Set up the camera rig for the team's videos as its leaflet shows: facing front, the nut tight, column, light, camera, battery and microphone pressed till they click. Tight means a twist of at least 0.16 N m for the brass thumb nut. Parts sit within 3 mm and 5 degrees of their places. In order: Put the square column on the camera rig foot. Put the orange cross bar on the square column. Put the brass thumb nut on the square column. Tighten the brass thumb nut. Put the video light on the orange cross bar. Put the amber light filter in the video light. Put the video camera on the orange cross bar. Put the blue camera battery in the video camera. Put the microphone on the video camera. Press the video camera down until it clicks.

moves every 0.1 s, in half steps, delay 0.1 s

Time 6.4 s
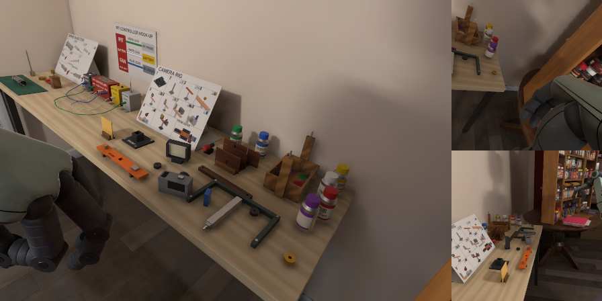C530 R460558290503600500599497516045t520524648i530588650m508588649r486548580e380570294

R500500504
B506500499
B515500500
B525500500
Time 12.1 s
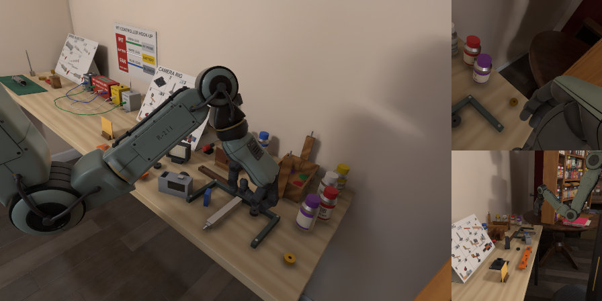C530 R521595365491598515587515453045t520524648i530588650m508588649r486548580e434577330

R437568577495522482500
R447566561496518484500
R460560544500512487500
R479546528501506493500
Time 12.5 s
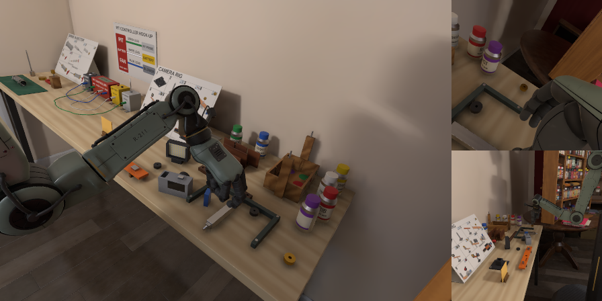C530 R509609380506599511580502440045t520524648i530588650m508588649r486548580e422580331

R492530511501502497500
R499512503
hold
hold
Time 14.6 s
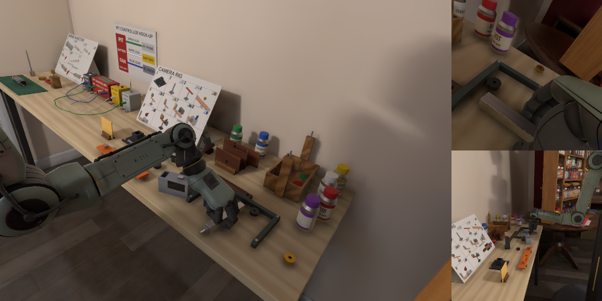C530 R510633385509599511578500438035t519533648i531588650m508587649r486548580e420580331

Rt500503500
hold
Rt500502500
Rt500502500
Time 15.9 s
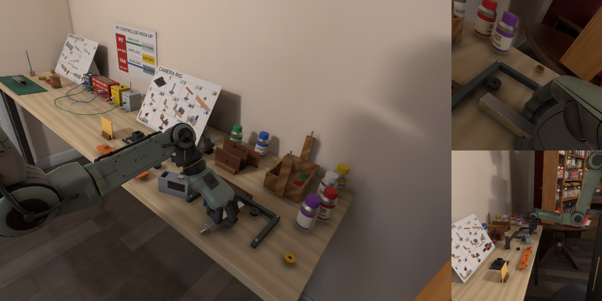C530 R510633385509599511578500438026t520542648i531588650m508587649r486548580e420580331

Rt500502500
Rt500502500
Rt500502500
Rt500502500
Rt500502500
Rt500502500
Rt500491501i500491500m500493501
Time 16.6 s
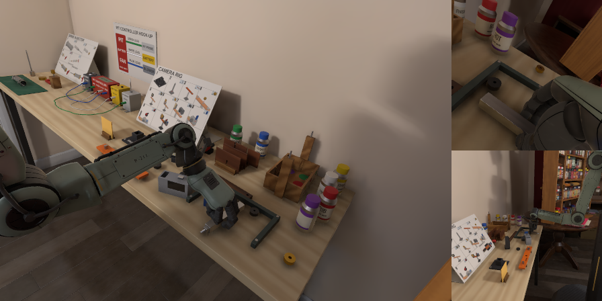C530 R510633385509599511578500438022t520546649i531588650m508587649r486548580e420580331

R499500498t500481500i500493500m500496500
R500498496500502500500t500479500i500498500m500501500
R499498494500504500500i500504500m500506500
R500498491500506500500i500506500
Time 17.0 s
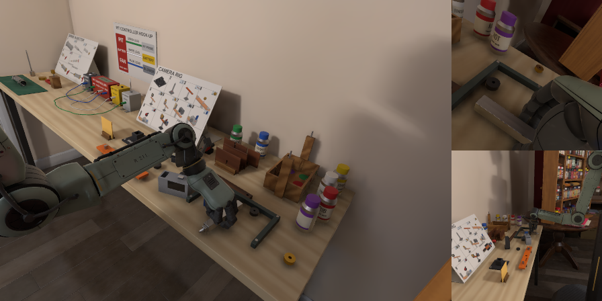C530 R510633384509599511578500437037t520528649i531583650m508584650r486548580e420580330

R499498489500508500500m500502500
R499500489500508500500
R498502488500508500500
R498502488500508500500
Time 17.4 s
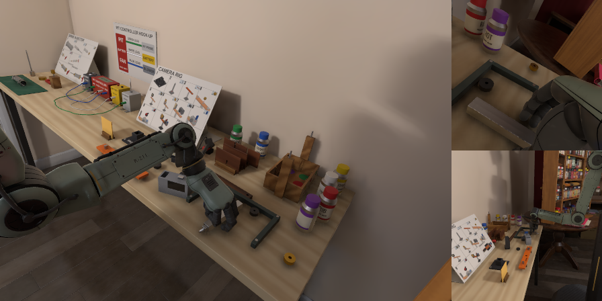C530 R509633382509599510574500433044t519524649i531588650m508588650r486548580e420580330

R500502491
hold
hold
R500500500t500503500i500498500m500499500
Rt500506500i500494500m500495500
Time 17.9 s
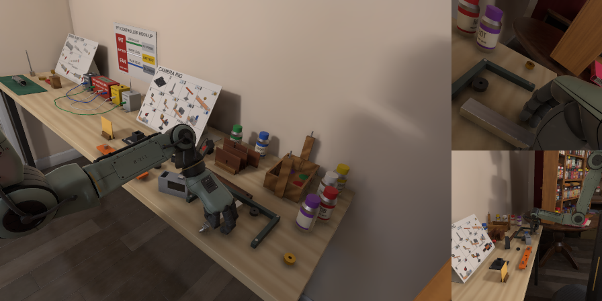C530 R509633380510599510572500431044t519524649i531588650m508588650r486548580e420580330

Rt500506500
Rt500505500i500494500m500495500
Rt500504500i500494500m500495500
Rt500504500i500494500m500495500
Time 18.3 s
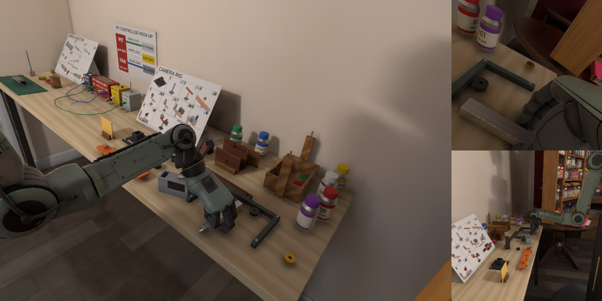C530 R509633380510599510572500431031t520531649i531580650m508582650r486548580e420580330

Rt500499500i500494500m500495500
Ri500494500m500495500
Ri500494500m500495500
Ri500494500m500495500
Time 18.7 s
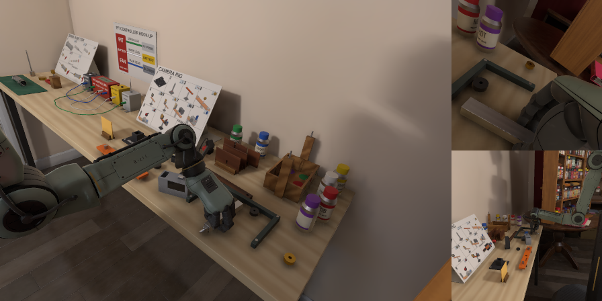C530 R509633380510599510572500431025t520531649i531574650m508576650r486548580e420580330

Ri500493500m500495500
Ri500499499m500495500
Rm500495500
Rm500495500
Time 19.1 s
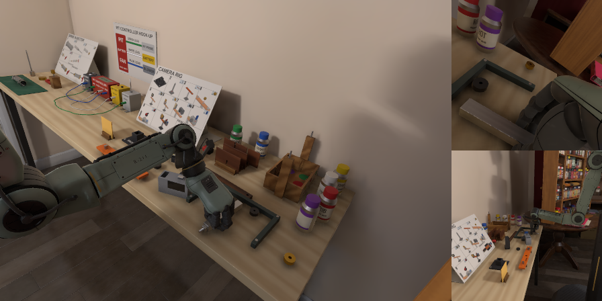C530 R509633380510599510572500431020t519529649i531569650m508569650r486548580e420580330

Rt500506499i499497499m500499499
Rt501514498i499493499m500497498r500500497
Rt501520495i498491498m500494496r500500496
Rt502520495i498491497m499492496
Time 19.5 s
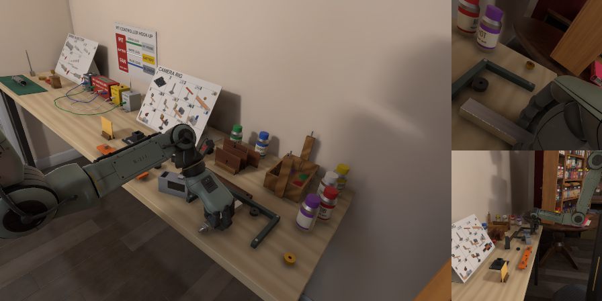C530 R509633380510599510572500431018t520531649i531568650m508568650r486548579e420580330

Rt502521495i498489497m499491496r500500497
Rr500500497
Rr500500497
Ri498489496r500501497
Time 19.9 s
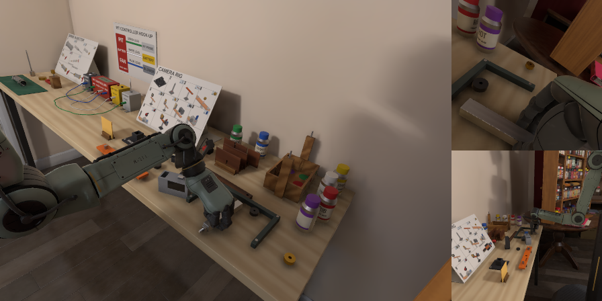C530 R509633380510599510572500431017t519532649i531567651m508568650r487548574e420580330

Rr500501497
hold
Rr500501497
hold
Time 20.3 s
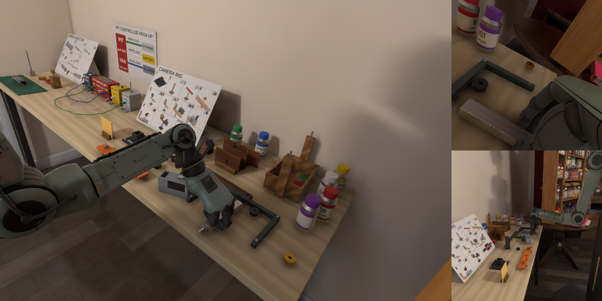C530 R509633380510599510572500431017t519532649i531567651m508568650r486549570e420580330

hold
Rr500502499
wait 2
R498492501
R498478505498498501500
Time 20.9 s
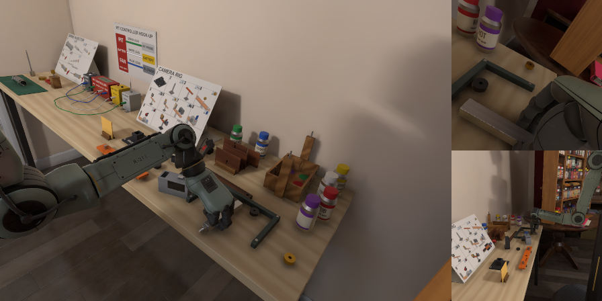C530 R509633380510599510572500431017t519532649i531567651m508568650r486552568e420580330

R494456515498490501500
R489434526498480501500
R480416538495470503500
R472406549494462506500
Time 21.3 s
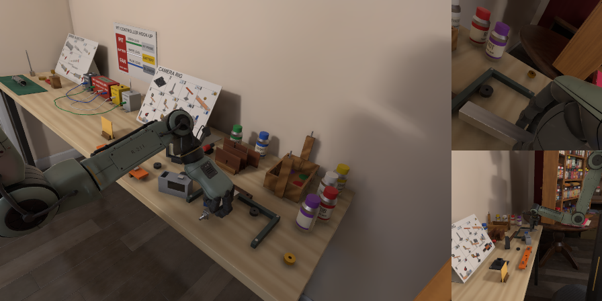C530 R507622384508599509579499439017t519532649i531567651m508568650r486552568e420580330

R464402551493456504500
R457402546495452503500
R451400540494450501500
R448402538491450500500
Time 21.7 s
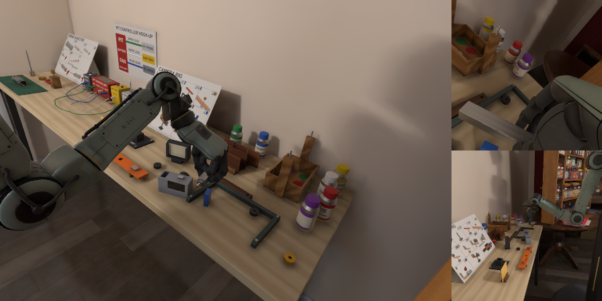C530 R499600395503600506595499469017t519532649i531567651m508568650r486552568e420580333

R450416538490448499500
R457434542489446497500
R467460552487444493500
R475482564487444489500
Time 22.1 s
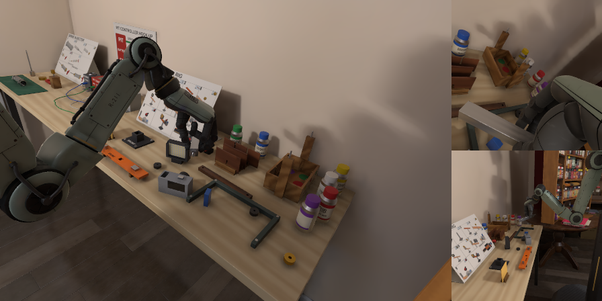C530 R488584403505600499600495508017t519532649i531567651m508568650r486552568e420579337

R480498572488444486500
R481506579487444484500
R480510579488444482500
R475510580489442481500
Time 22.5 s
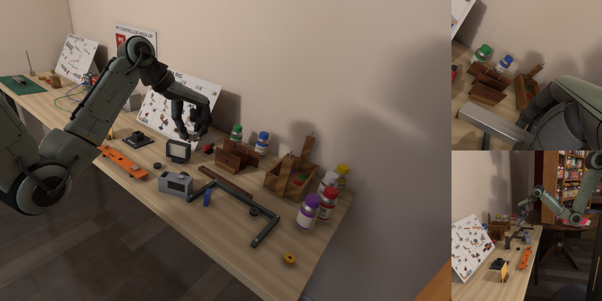C530 R484583419519598492586488550017t519532649i531567651m508568650r486552568e419578340

R470510578489444481500
R465512578490444478500
R460512581492444477500
R455512579494446476500i498489495m500492497
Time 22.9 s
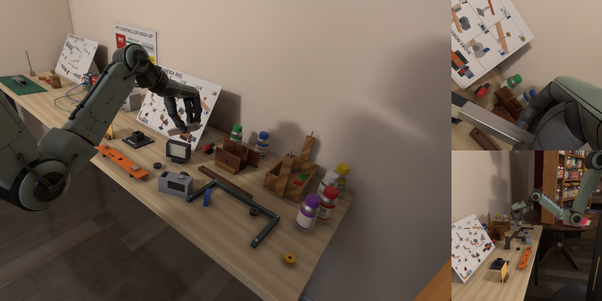C530 R478585436537593495555483582017t519532649i531567651m508568650r486552568e418578342

R450512580495446473500
R446512577496446472500
R441512575500446470500
R436514574501446468500
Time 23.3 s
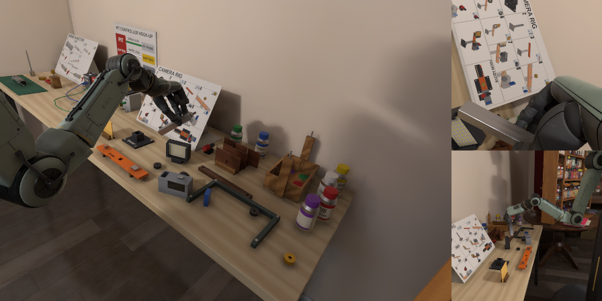C530 R468587454555583509514481597017t519532649i531567650m509568650r486552568e416578343

R429516571502448467500
R424516569504450466500
R419518565506450465500
R413518561508452464500
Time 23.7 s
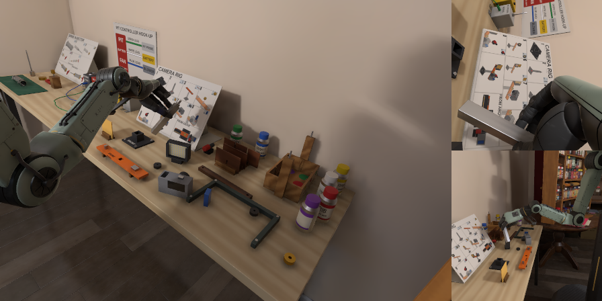C530 R453590471567566533472482594017t519532649i531567650m509568650r486552568e413578343

R410518556511454462500
R406520549513456461500
R400522543516458459500
R401524536519460460500
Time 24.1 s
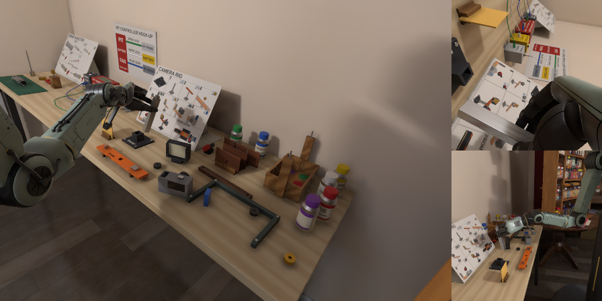C530 R433592484568541560438489578017t519532649i531567650m509568650r486552568e410579342

R414526526518468465500t504520495
R434526518515476474500
R457524510509484484500
R477518504505492493500
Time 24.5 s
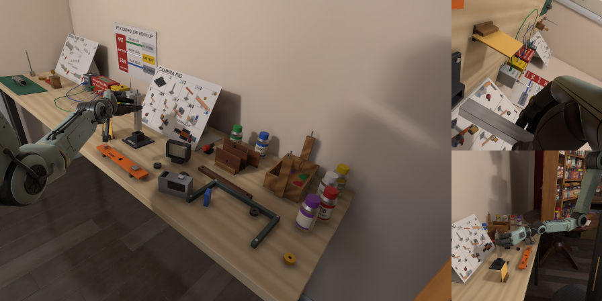C530 R416596490561517577422498562017t520532649i531567650m509568650r486552568e408579342

R489510501
hold
hold
hold
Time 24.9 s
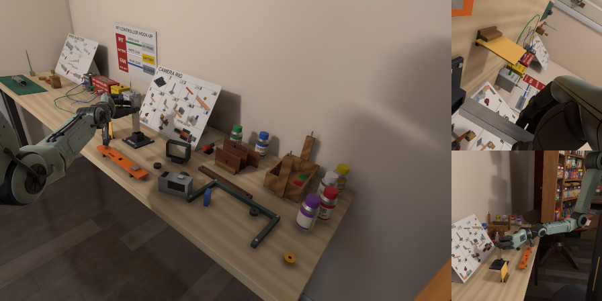C530 R414598491560515579420499561017t520532649i531567650m509568650r486552568e407579342

R504504498502502499500
R506506499504504498500
R504506500
hold
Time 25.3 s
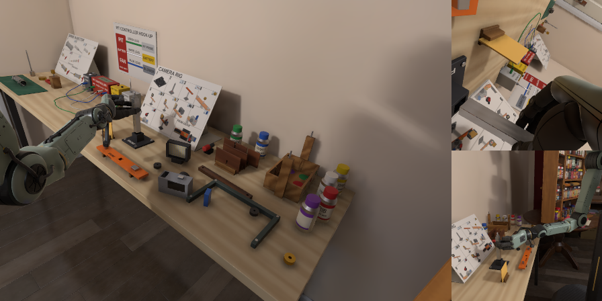C530 R415599491561513578421499562017t520532649i531567650m509568650r486552568e407579342

hold
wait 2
R499500498499502498500
R497504499
R498506501
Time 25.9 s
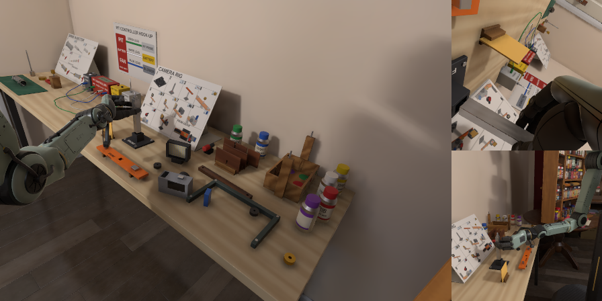C530 R415599491562513578422499562017t520532649i531567650m509568650r486552568e407579342

R500510500
R500510500
R500510500
R500510500
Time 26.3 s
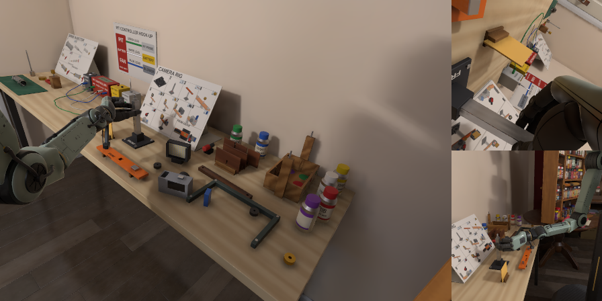C530 R415601491562513577422499563017t520532649i531567650m509568650r486552568e407578343

R499510498
R499510498
R500512500
R500512500
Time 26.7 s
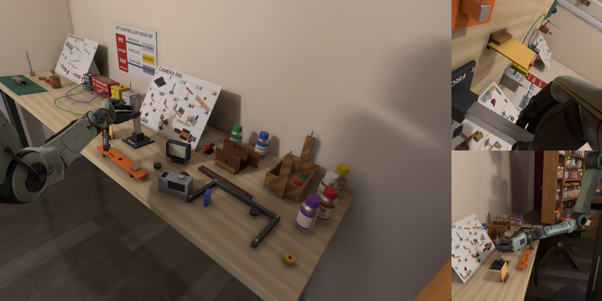C530 R415604491562513577422499562017t520532649i531567650m509568650r486552568e407578343

R500510500
R500510500
R500510500
R499510498
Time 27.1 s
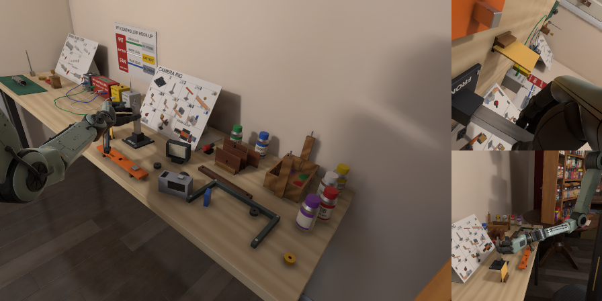C530 R415606491562513577422500562017t520532649i531567650m509568650r486552568e407578344

R500510500
R500512500
R500512500
R498512501t502520495i497488496
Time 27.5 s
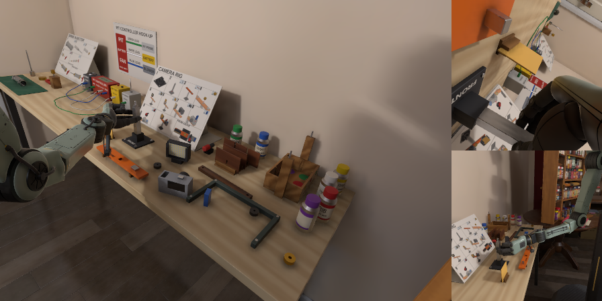C530 R415608491562514577422500562017t520532649i531567650m509568650r486552568e407578344

R499512498
hold
R501500502500500500500
R501500502
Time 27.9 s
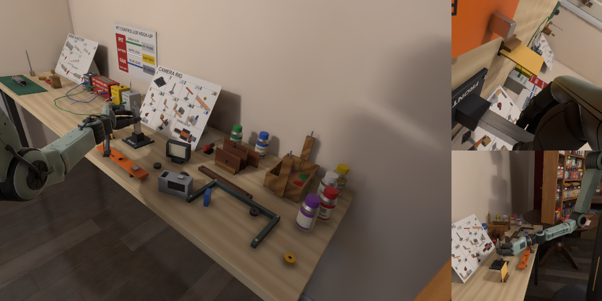C530 R415609491562513577422500563016t519532649i530567650m509568650r486552568e407578344

hold
hold
hold
hold
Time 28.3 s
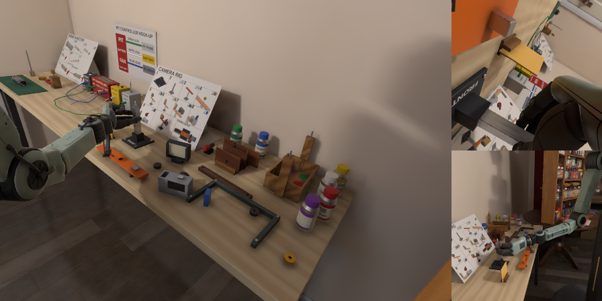C530 R415609491562513577422499562017t519532649i530567650m509568650r486552568e407578345

R502506499
R502514499t504526492i498486494m499490495
R501520497500502500500t505528492i497485494m498489495
R501528497
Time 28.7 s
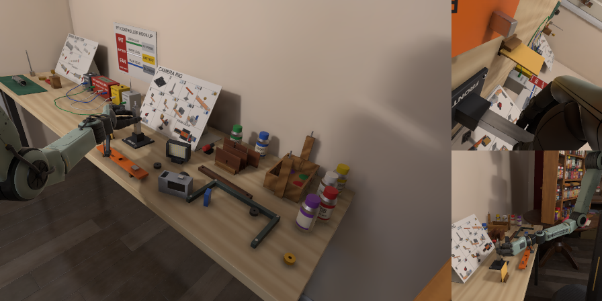C530 R415609491562513577422500562016t519532649i530567650m509568650r486552568e407578345

R501534497
R502534499
R500534500498498501500t507528491i498487495m500489494
hold
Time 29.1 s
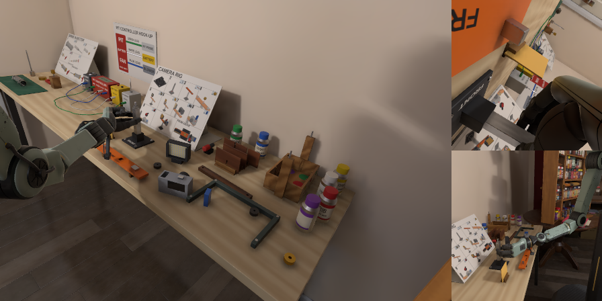C530 R415612491563512577423499563016t514532649i530566650m507567650r486552568e407578346

R500518500
R499510498
R500504500
R500496500
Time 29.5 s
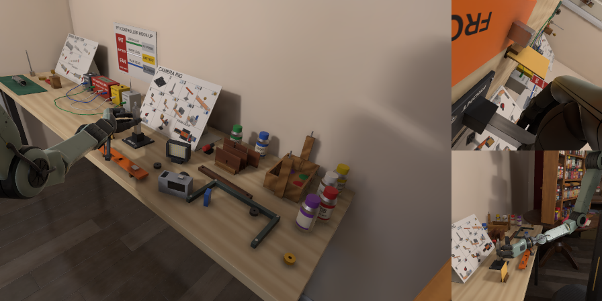C530 R415612491562511577422499563016t512532648i529566650m507567650r486552568e407578346

hold
hold
hold
Rt504514497i499493497m500494497
Rt499500500i500499500m500499500
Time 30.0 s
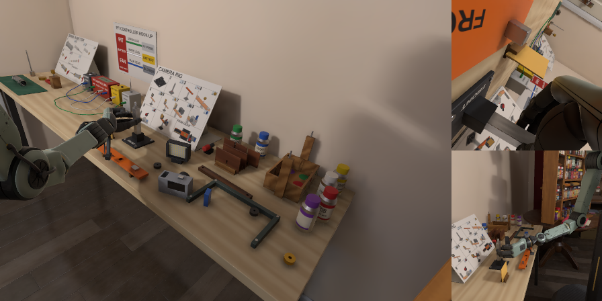C530 R415612491562513577422499563017t513531648i530567650m508568650r486552568e407578345

Rt500499500i500501500m500501500
hold
R500498500t501500500i500501500m500501500
Ri500501500m500501500
Rt501496500i499505500m500505500r500500501
Rt503494500i500511500m500512500r500498505
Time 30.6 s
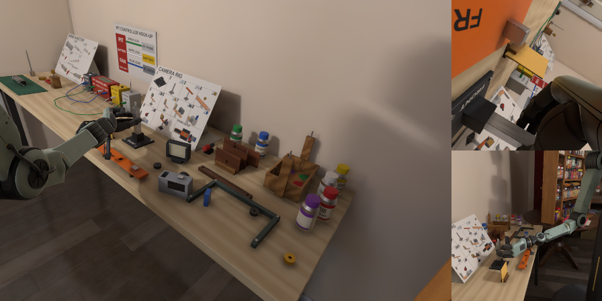C530 R415612491562513577422499563021t513529649i530569651m508569650r486552568e407578345

Rt505492500i500515500m500514500r500497508
Rt504493500i501514500m500514500r500497508
Rt503494500i501512500m500511500r500499506
Rt501497500
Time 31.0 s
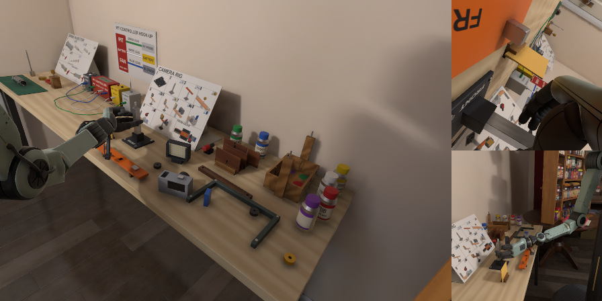C530 R415612491562513577422499563044t518521649i530584651m508584650r487549576e407578345

Rt501500500r500500502
hold
Rt500502500i500500499
Rt500502500
R499498498t500502500
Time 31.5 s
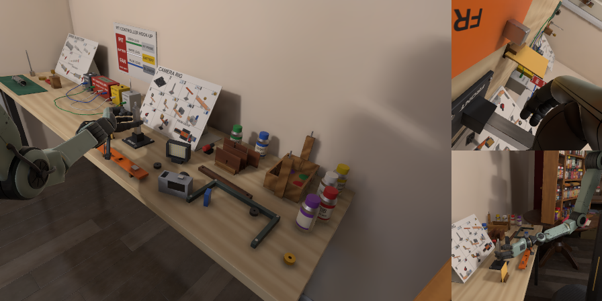C530 R415612491562513577422499563052t519519649i531591650m508591650r487549579e407578345

R497498495
R492496490
R491492487
R488490486
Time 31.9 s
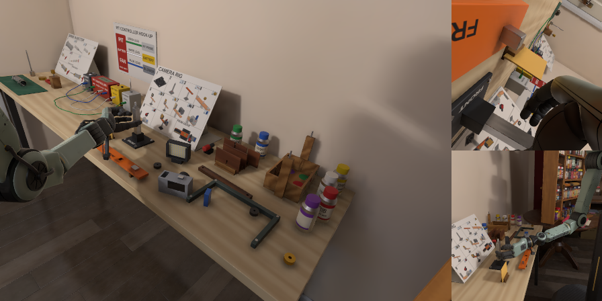C530 R414611489562513577422499563051t519521649i531591650m508591650r487549579e407578344

R487490484t500499500i500501500m501501500
R491488475500504504500t500495500i500505500m501505500
R494486469500508509500
R497486465499508510500m500503500
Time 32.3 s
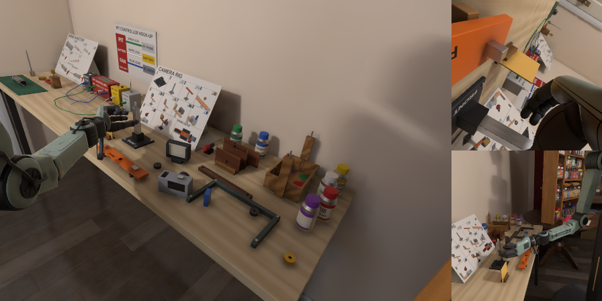C530 R412609485563514576424497564056t519519649i531594650m508594650r487549579e406579339

R502486458500512516500t500499500
R519486442501522527500
R532484433502532538500
R538488436501536543500
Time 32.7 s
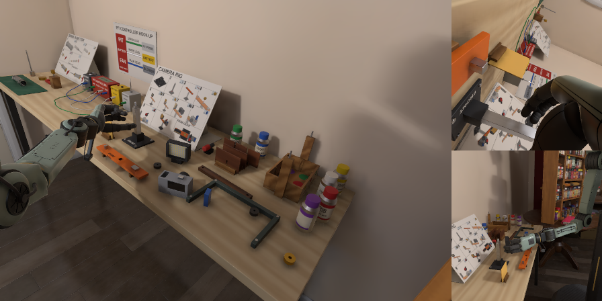C530 R414607473569525567434486574060t519517649i531596650m508595650r487549579e406581330

R540494448500538546500
R539500467501538547500
R537504480499538548500
R531506485499536548500
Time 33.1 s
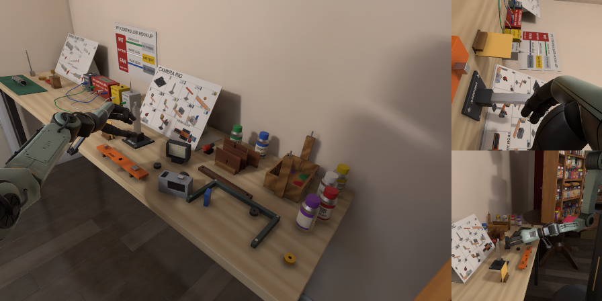C530 R422607463572548550460469586060t519517649i531596650m508595650r487549579e407582323

R524508485499536548500
R517506481496536548500
R509506479495536549500
R502508478495536549500
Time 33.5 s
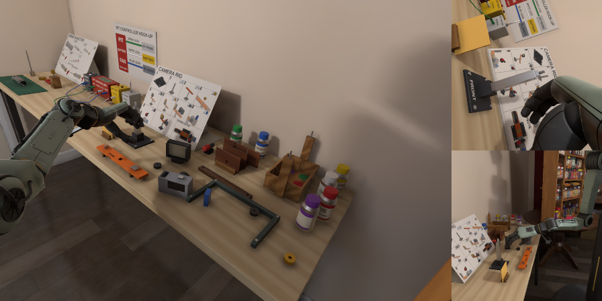C530 R427610458558577529503463593060t519517649i531596650m508595650r487549579e407581327

R494510476494534547500
R487510475492534548500
R480510472490534549500
R473512471489532547500
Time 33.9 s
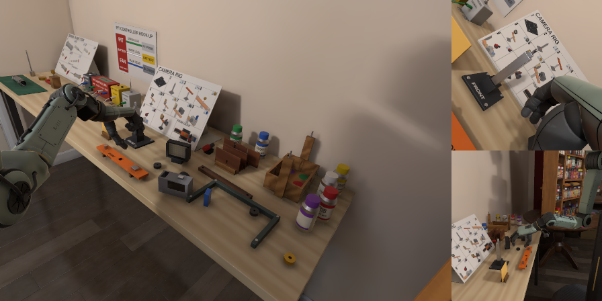C530 R424613452531594512539476589060t519517649i531596650m508595650r487549579e407581331

R472518474489530542500
R477524478489524534500
R482528485492514523500
R491524491495506512500
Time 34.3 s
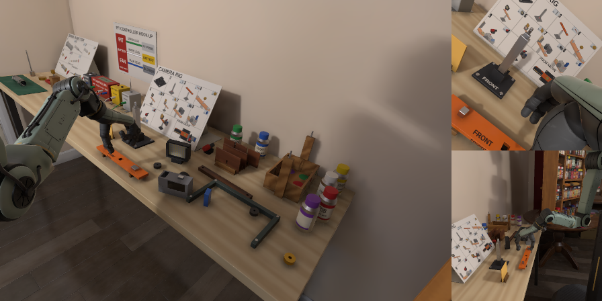C530 R417618446503600502560497580060t519517649i531596650m508595650r487549579e407580334

R496516497
R500506500500502500500
hold
R500500500
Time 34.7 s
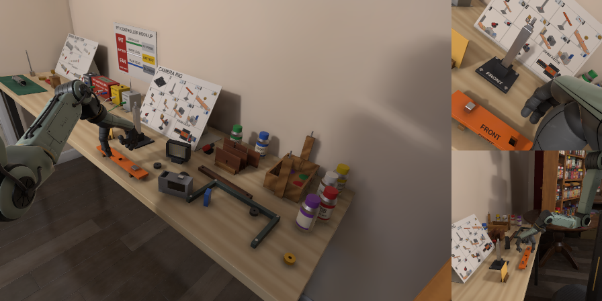C530 R416621445500600500562500578060t519517649i531596650m508595650r487549579e407580334

hold
R500506500
R500516500
R500530500t500503500i500497500m500497500
R502542499t500505500i500495500m500495500
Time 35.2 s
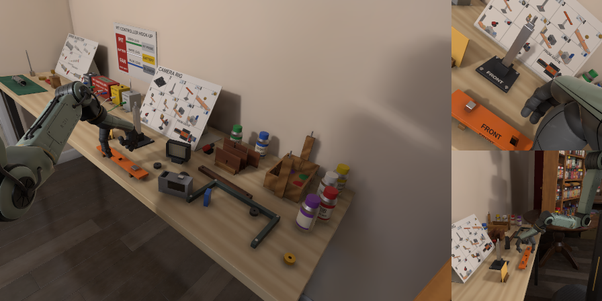C530 R416623445500600500562500578060t519517649i531596650m508595650r487549579e407580334

R502544499t500505500m500495500
R500532500t500504500i500496500m500495500
R499518498t500504500i500496500m500495500
R499508498t500504500i500496500m500495500
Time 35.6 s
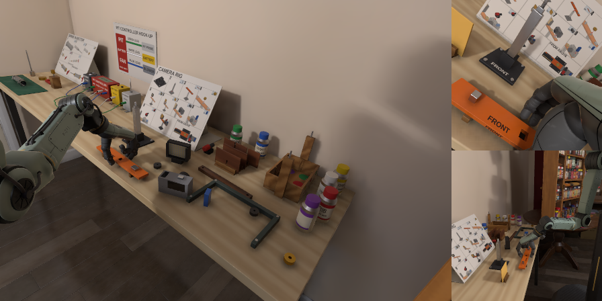C530 R416631445500600500562500578049t519522649i531591650m508590650r487549579e407581333

Rt500504500i500496500m500495500
Rt500504500i500496500m500495500
Rt500504500i500496501m500499500
Rt500504500i500496501
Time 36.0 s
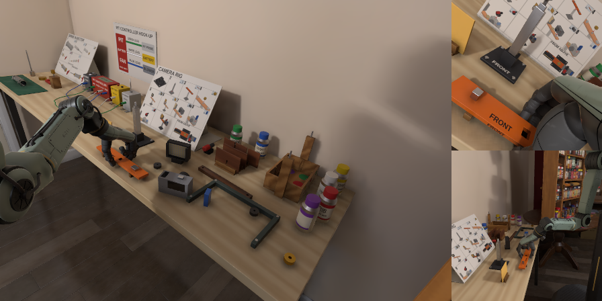C530 R416632445500600500562499578041t520526649i531586650m508585650r487549579e407581333

Rt500499500i500495500
Rt500505499i500498499m500496499
Rt501511498i499495498m500493498r500500497
R500496500t501517496i499494498m499492497
